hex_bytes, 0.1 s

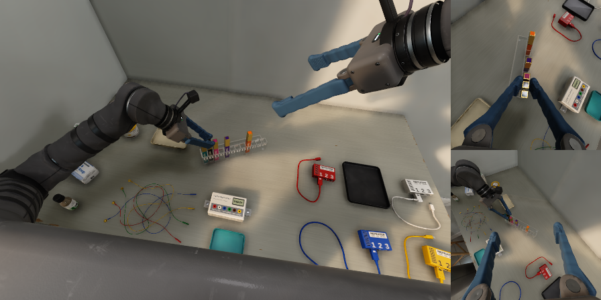R 144 235 313, -44 73 52, 60 -19 78, 124. L -57 507 379, 58 80 16, 28 0 -96, 15. Camera 635, 0 83 56, 100 0 0

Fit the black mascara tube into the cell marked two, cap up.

8008008008008008000007F87FF80C800800800B59
